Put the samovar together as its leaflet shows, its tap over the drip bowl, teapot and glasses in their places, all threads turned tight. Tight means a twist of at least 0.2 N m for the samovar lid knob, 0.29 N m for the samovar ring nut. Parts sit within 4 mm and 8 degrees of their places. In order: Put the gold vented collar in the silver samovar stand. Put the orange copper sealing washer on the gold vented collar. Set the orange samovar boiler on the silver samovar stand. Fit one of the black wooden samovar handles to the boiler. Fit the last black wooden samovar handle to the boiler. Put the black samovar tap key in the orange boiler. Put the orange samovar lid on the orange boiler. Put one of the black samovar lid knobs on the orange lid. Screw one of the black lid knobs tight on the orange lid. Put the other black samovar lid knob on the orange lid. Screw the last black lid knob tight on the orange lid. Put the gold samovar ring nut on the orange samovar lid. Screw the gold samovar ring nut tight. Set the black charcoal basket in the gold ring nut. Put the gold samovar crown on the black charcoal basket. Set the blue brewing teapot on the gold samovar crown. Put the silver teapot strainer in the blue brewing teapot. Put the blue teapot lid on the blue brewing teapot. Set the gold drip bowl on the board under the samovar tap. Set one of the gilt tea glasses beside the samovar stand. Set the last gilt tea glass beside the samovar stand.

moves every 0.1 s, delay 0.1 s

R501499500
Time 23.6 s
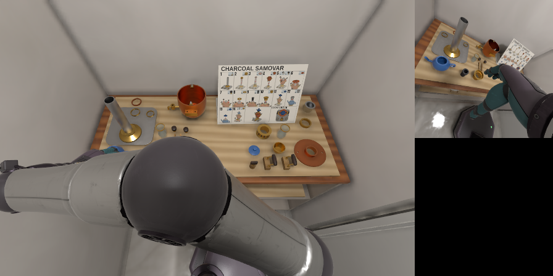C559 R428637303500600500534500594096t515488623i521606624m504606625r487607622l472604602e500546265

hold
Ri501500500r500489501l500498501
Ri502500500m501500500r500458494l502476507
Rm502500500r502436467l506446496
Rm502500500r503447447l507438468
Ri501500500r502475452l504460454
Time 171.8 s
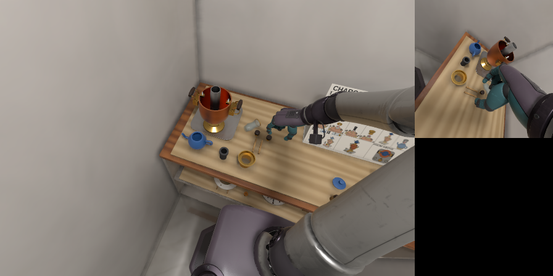C559 R574651345507600502412505547029t515516625i515577626m506544574r490540566l478539560e578534276

R564528460503505500500
R563529460503505500500
R562531459503505500500e538517493
R561532459503505500500
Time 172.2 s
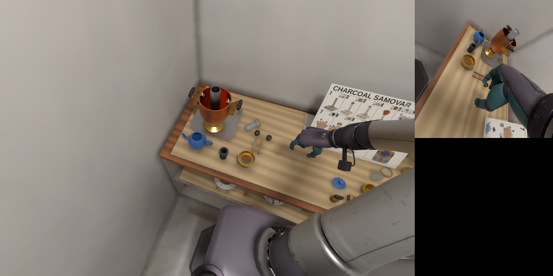C559 R595661332507600506415503552029t515516625i515577626m506544574r490540566l478539560e590538273

R560533459503505500500
R559534459502504500500
R559535459502504499500
R557536460502503499500
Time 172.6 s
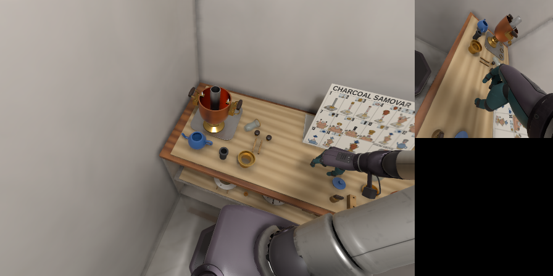C559 R616672319507599509418501557029t515516625i515577626m506544574r490540566l478539560e604546270

R552536463502503499500
R546534467e533533489
R535530474501502499500e526529493
R525524482
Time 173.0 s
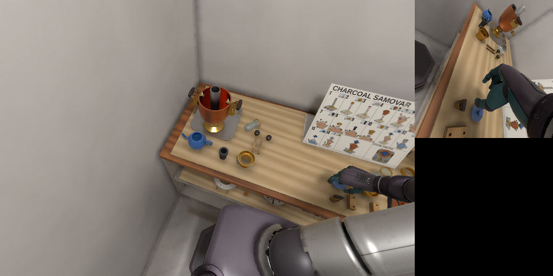C559 R634684307508599511420500560029t515516625i515577626m506544574r490540566l478539560e617557265

R513515490
R506507495
hold
hold
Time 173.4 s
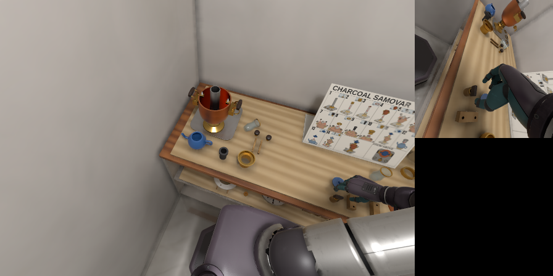C559 R641691303508599511421500561029t515516625i515577626m506544574r490540566l478539560e622563264

hold
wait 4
R497500501
hold
hold
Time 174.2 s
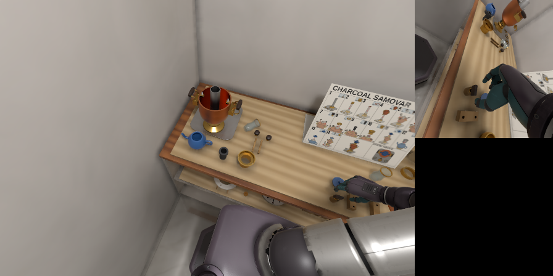C559 R641691303508599511421500561029t515516625i515577626m506544574r490540566l478539560e622563264

hold
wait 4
R499500499500496500500
R499501498500490500500
R499504497500483500500
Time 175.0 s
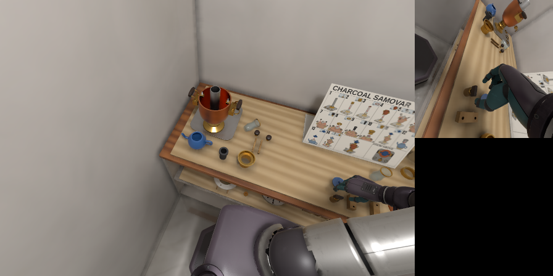C559 R641691303508599511419500559029t515516625i515577626m506544574r490540566l478539560e622563265

R499506497500479500500
R500510497500480500500
R500514498500484500500
R499516498e510516499
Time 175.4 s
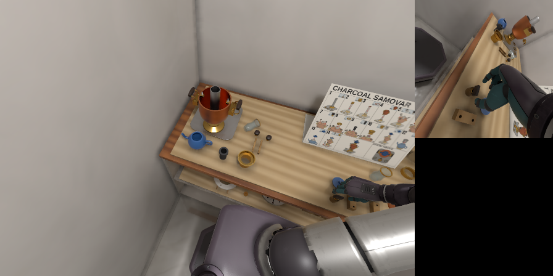C559 R641694302505599513408500540029t515516625i515577626m506544574r490540566l478539560e624566267

R499514499500495500500e510514494
R499509499
hold
hold
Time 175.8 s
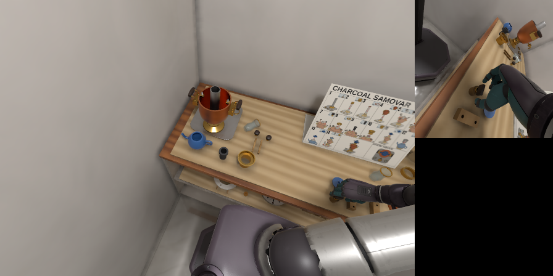C559 R641698302504599513406500534029t515516625i515577626m506544574r490540566l478539560e627571267

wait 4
Rt500505500i500494500
hold
Rt500505500
Rt500505500i500494500
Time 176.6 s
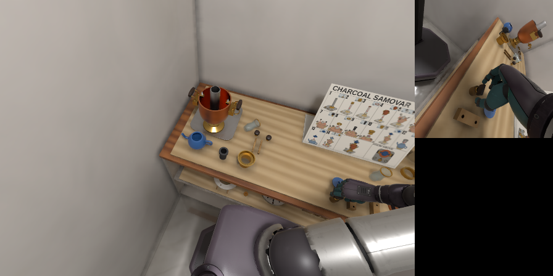C559 R641698302505599513406500534024t515519625i515573626m506544574r490540566l478539560e627572267

Rt500505500i500494500
Rt500505500i500494500
Rt500502500i500499500
Rt500506499i500492498r500500499l501500499
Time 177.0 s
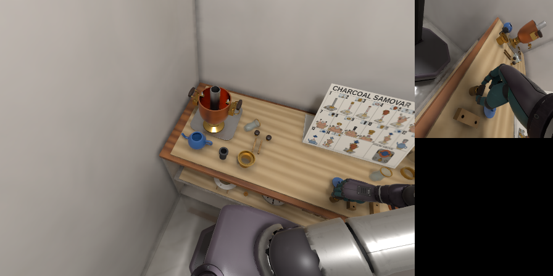C559 R641698302504599513406500534017t515524625i515568626m507544574r490540566l478539560e627572267

Rt501513497i502486496m500500497r500500497l501500497
Rt501518495i502481494
R499497499m500500497r500500497
R499493499t501518495i503481494m500500497r500500497l501500497
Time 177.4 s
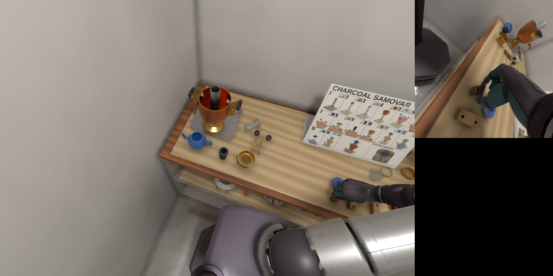C559 R641698302504599513406500534015t515525625i515567626m507544572r490540564l479539558e627572267

R499488499m500500497
R499483500m500500497r500500497
R499481500m500500497r500500497l500500498
R499482499
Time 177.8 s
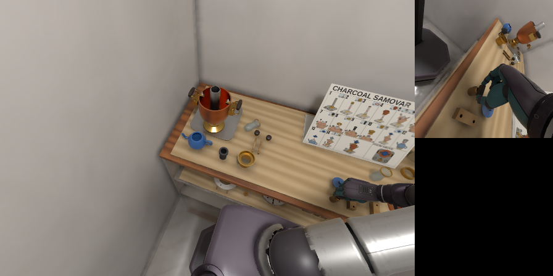C559 R641695302505599513406500534015t515525624i515567625m507544568r490540561l479539555e626569266

R499486499m500500497r500501497l500500498
hold
Rm500500497l500501498
hold
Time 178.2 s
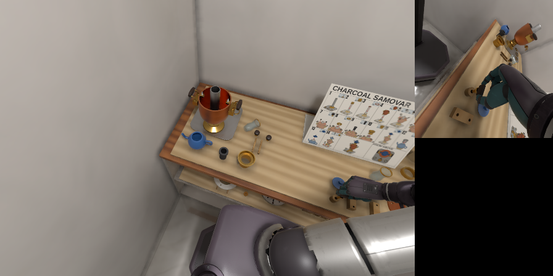C559 R641691302505599513406500534015t515525624i515567625m507544565r490541558l479539553e624566265

Rm500501498r499501499
hold
Rl500501500
Rr500501499
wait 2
R495492507
R490484516
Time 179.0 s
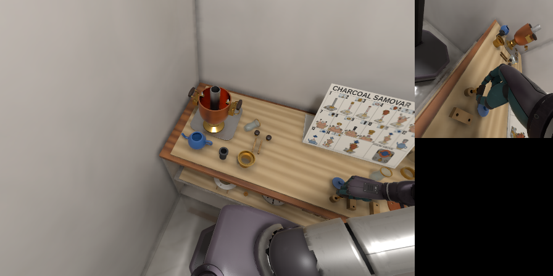C559 R641690302505599513406500534015t515525624i515567625m507545563r490542556l478541551e624566265

R481476531
R472472542
R464471552
R458471558
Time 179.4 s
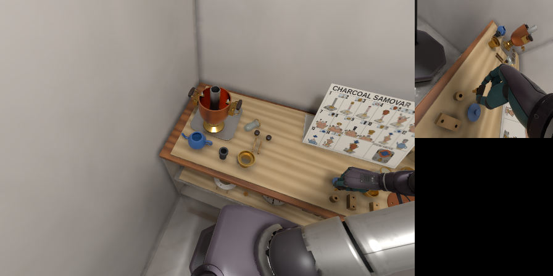C559 R636684311504599513406500534015t515525624i515567625m507545563r490542556l478541551e620561269

R455472562e472481527
R453473563500501499500
R453475563
R453476562500500499500
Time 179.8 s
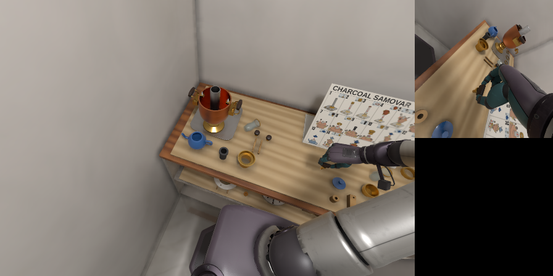C559 R622675331505599513406500534015t515525624i515567625m507545563r490542556l478541551e611554277

R453476563500500499500
R454477563
R454477564
R455477564
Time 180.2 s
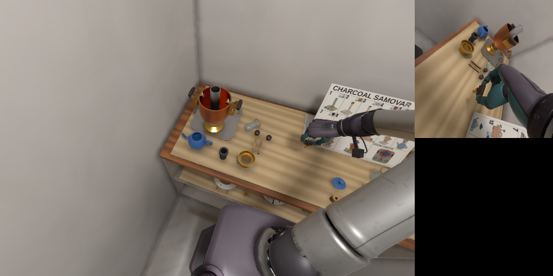C559 R606667352506599512406502534015t515525624i515567625m507545563r490542556l478541551e602551286

R455477565501500499500e474503532
R455477565e473505534
R455477565
R454479564
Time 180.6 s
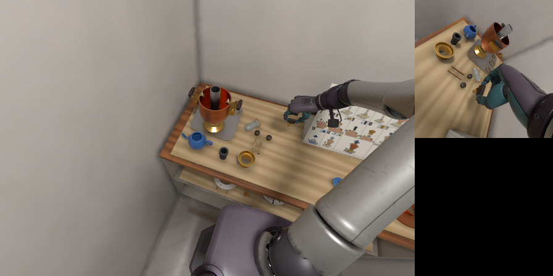C559 R591659374507599512406502534015t515525624i515567625m507545563r490542556l478541551e594552296

R452481562
R449484561
R445488558
R441494554
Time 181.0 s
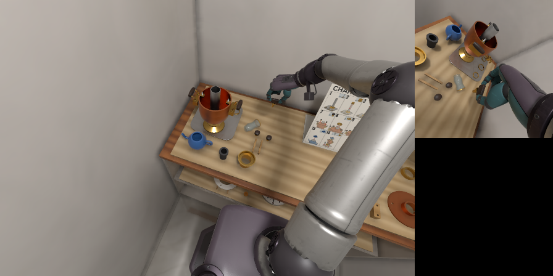C559 R575653395507599512406503534015t515525624i515567625m507545563r490542556l478541551e585557307

R436500548
R432506541t502518495r500501500l500501499
R429512535
R428517530e459529527
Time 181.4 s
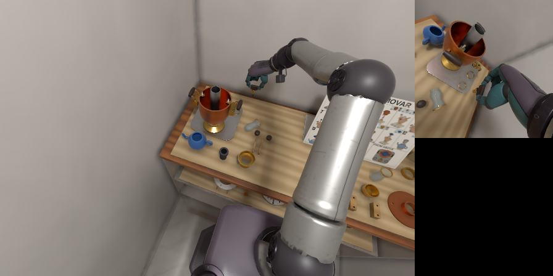C559 R553653412507599512406503534015t515525624i515567625m507545563r490543556l478541551e574565319

R432521524e460529524
R439523518
R454523512
R468522507
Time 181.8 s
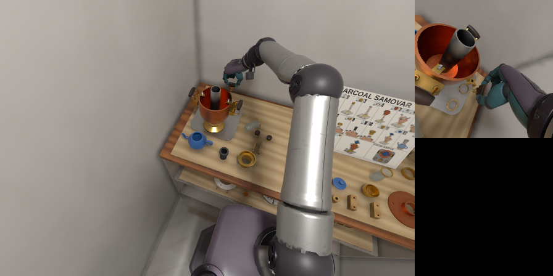C559 R530659421507599512406503535015t515525624i515567625m507545563r490543556l478542550e561574327

R483515503
hold
hold
hold
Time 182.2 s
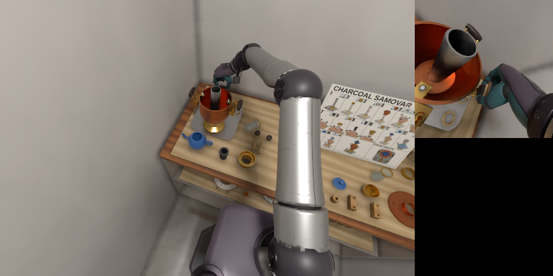C559 R522665423507599512406503535015t515525624i515567625m507545563r490543556l478542550e557579329

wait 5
R502499498
hold
hold
R501498498
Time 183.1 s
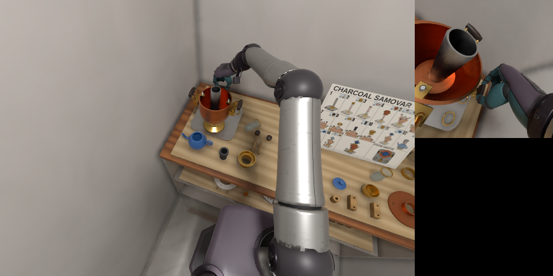C559 R522665423507599513406502535015t515525624i515567625m507545563r490543556l478542550e557579329

hold
hold
Rt503517495
hold
hold
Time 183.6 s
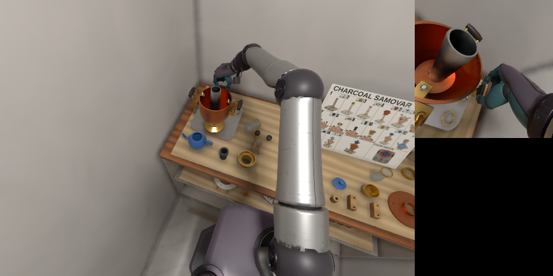C559 R522665423507599513406502535015t516525624i515567625m507545563r490543556l478542550e557579329

hold
hold
R500502499
R499505499501499499500
R499508499
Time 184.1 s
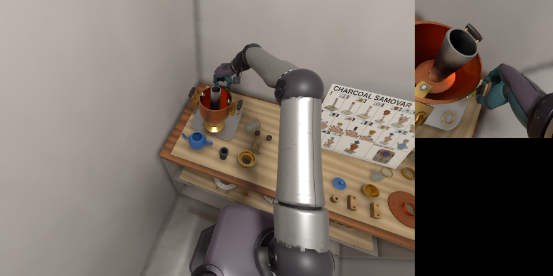C559 R522665423507599513406502535015t516525624i515567625m507545563r490543556l478542550e557579329

R500507499
R500505498
hold
hold
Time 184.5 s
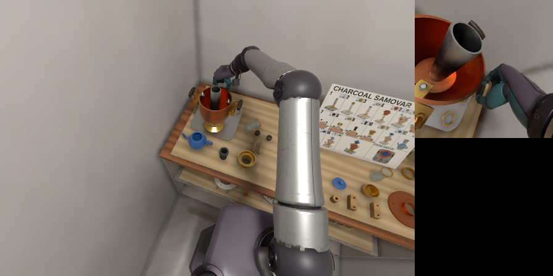C559 R522668423508599513406503534015t516525624i515567625m507545563r490543556l478542550e557580330

hold
R501499499
Rt500518495
hold
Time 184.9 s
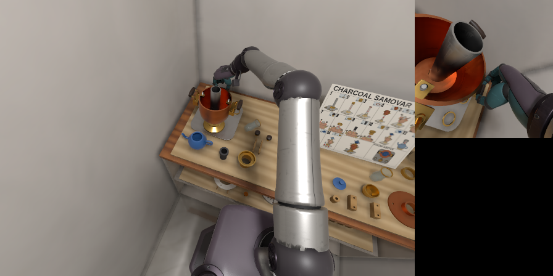C559 R522668423508599513406503534015t516525624i515567625m507545563r490543556l478542550e557580330

hold
R500503499500499500500
R500508499500498500500
R500511498
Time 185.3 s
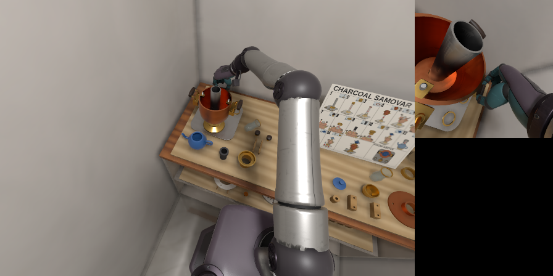C559 R522669423508599513406503534015t515525624i515567625m507545563r490543556l478542550e557581330

R501510498
R501506498
hold
hold
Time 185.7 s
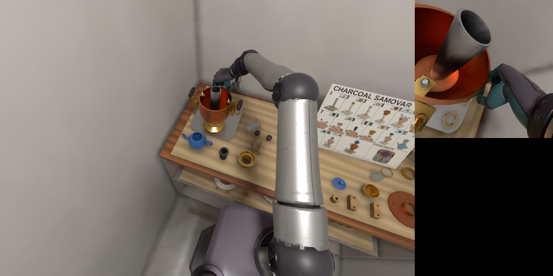C559 R522672423508599513405503532015t515525624i515567625m507545563r490543556l478542550e557583331

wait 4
Rt501509498i501490498
Rt499500500i500499500
Rt500498500i500502500
Rt500496500i500504500
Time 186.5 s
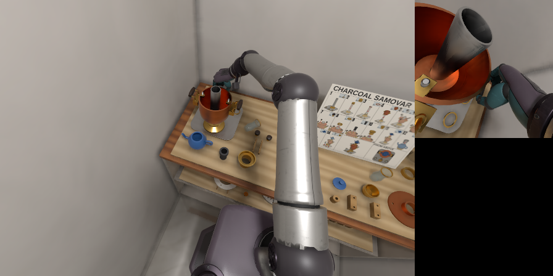C559 R522672423508599513405503532017t515524624i515568626m507545563r490543556l478542550e557583331

Rt500493500i500508500m500499503r500499502l500499501
Rm500499506r500500504l501498505
Rt500497500r500499505l500499504
Rm500500506r500497505l501498506
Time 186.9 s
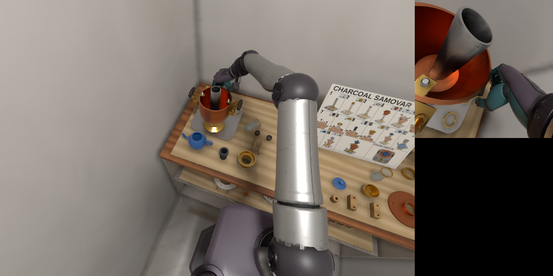C559 R522672423508599513405503532027t515518624i515575626m507544567r490543559l478540553e557583331

R501495499m499500506r500497504
R501488499r500498503l501499504
R501481499r500500502
R500478498m500500501r500500502
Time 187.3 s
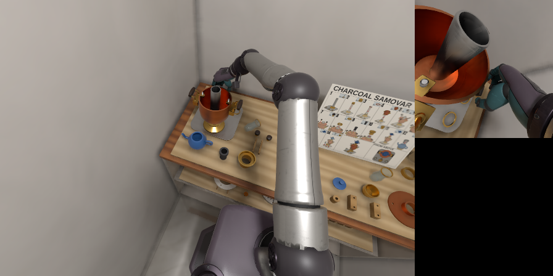C559 R522670423508599513405503532027t515518624i515576626m506544573r490540564l479539558e557583331

R500481498l500500501
Rm500500501
Rr500500501
hold
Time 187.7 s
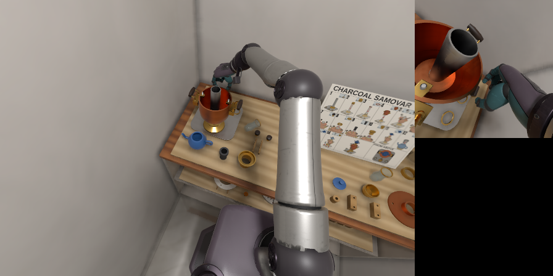C559 R522665423508599513405503532027t515518624i515576626m506544574r490540565l479539559e557580329

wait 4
Ri500501500m500500501
Rt500493501i501508501m500501510
Rt500482501i504518501m499513533
Rt500474500i504522500m498541548
Rt501476498i506521497m500554540
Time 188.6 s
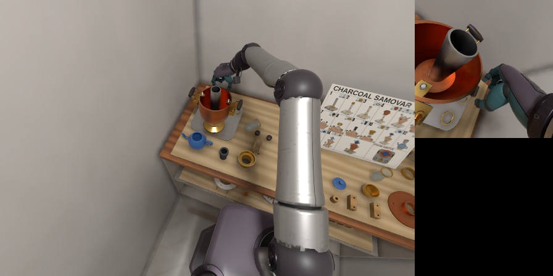C559 R522665423508599513405503532038t515511625i516584627m506544586r490540566l479539560e557579329

Ri505513497m502550518
Rm502526502
Rm501513499
Rm500505500
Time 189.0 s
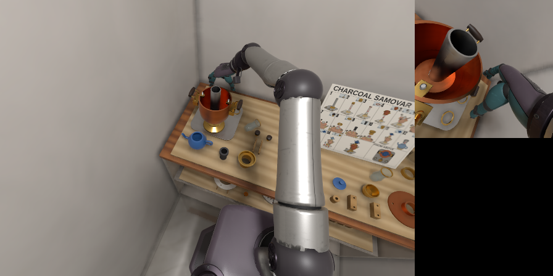C559 R522665423508599513405503532096t515488623i523602625m506601625r490540566l479539560e557579329

Ri501503499
R501498499t500506501i501498500m500496500
R508494501500501500500t499516501i501489500m500488500
R518489504500502500500m500488500
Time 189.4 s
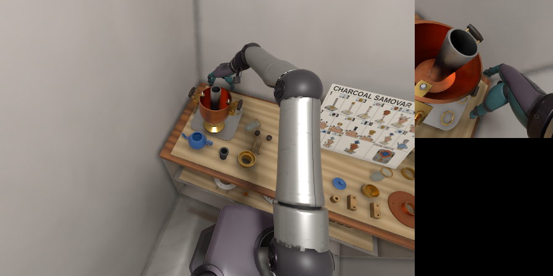C559 R522665423508599513405503532096t516489623i524603625m506606625r490540566l479539560e557579329

R535484502499504500500t500506500i500493499m500489500
R549481497499507500500t500503500m500495500
R562480487499509501500t500501500i500498500m500497500
R569481478499512501500
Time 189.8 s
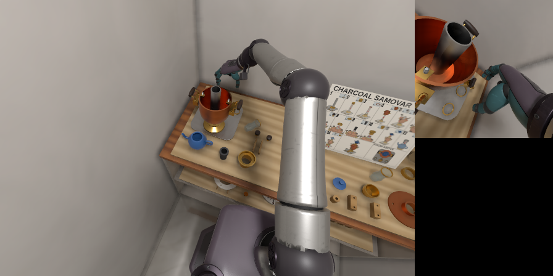C559 R531661424508599512407504536075t515502624i524592625m506592625r490540566l479539560e561578328

R572485470498513501500m500499500e532467475
R572487465498515501500e529467472
R571490462498516501500e528469470
R570491459498517502500e528471469
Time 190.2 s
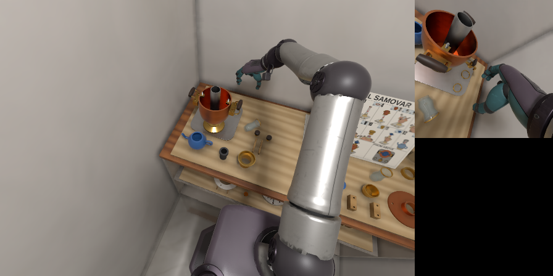C559 R554656416509599509413503549072t515503624i524590625m506591625r490540566l479539560e572567320

R569493457498518502500
R569494456498519502500
R567495454498519502500
R567496453498520502500
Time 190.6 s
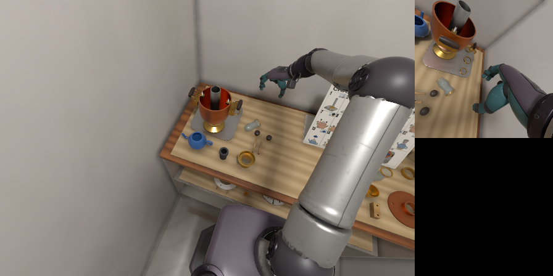C559 R578653403508600506425502566072t515503624i524590625m506591625r490540566l479539560e581557309

R565497451498520503500
R565498450498521503500
R564499449498522503500e514487471
R563500448498522503500e512488473
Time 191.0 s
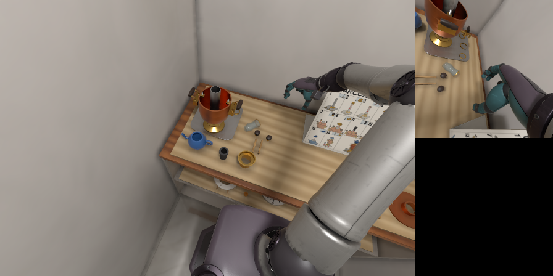C559 R600653388506600502442502582072t515503624i524590625m506591625r490540566l479539560e589551298

R561502447498522503500
R561504446499523503500
R560506445499523503500
R560507444500523503500
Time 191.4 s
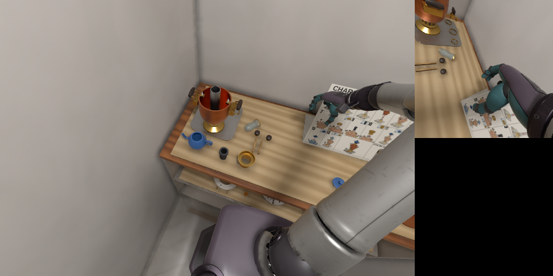C559 R621653371502600499465502594072t515503624i524590625m506591625r490540566l479539560e593547289

R558509444500523503500
R558511444500523503500
R558514444500522503500
R557517444500522503500e521510484
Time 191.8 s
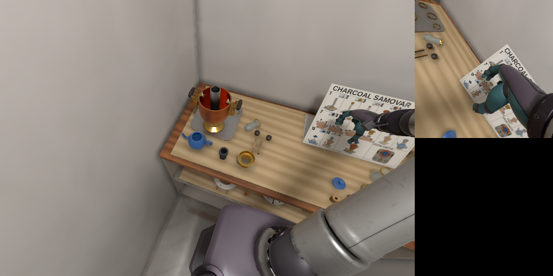C559 R641656352498600499492501600072t515503624i524590625m506591625r490540566l479539560e600547280

R557519445500521503500
R557521447501521503500
R557523448501521503500
R558526449501520503500
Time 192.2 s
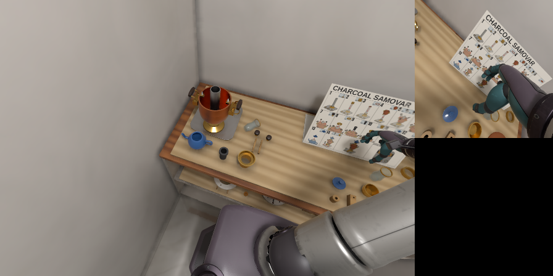C559 R661662335494600500517501599072t515503624i524590625m506591625r490540566l479539560e607550275

R558528451501519502500
R558530452501518502500
R557532454501517501500
R557534455502517501500e532540488
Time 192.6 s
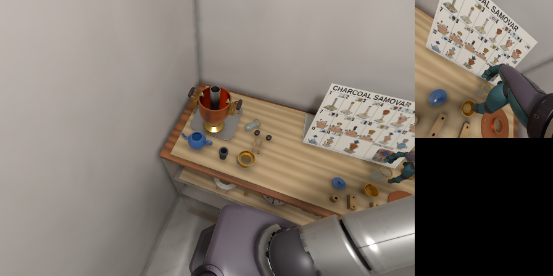C559 R681672319491600503539501592072t515503624i524590625m506591625r490540566l479539560e618559269

R556536457502515501500e532546487
R556538458501514501500e530551488
R552538461501512501500e528554487
R547537466501511500500
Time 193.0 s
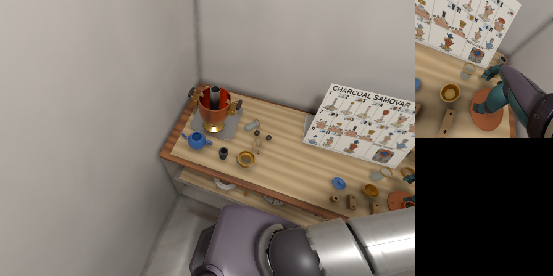C559 R700684304489599507555500584072t515503624i524590625m506591625r490540566l479539560e629574265

R537532474501508500500
R526528481501506500500
R515518489
R506510495
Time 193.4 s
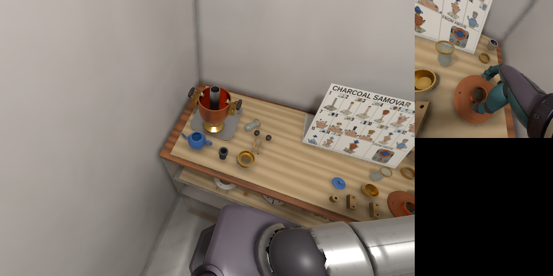C559 R714696295489599509563500578072t515503624i524590625m506591625r490540566l479539560e636591262

hold
hold
hold
hold
hold
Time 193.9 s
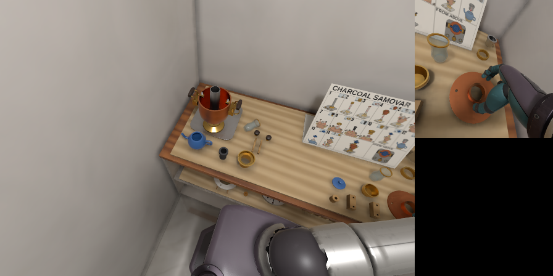C559 R716699294489599509564500577072t515503624i524590625m506591625r490540566l479539560e637595261

hold
hold
R498498500
hold
hold
R498499500
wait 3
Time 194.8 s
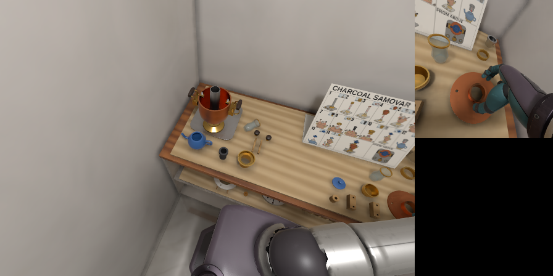C559 R716698294489599509564500577072t515503624i524590625m506591625r490540566l479539560e637594261

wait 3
R499503499
R499507498499501499500
R499513498
R499516499
R499516500
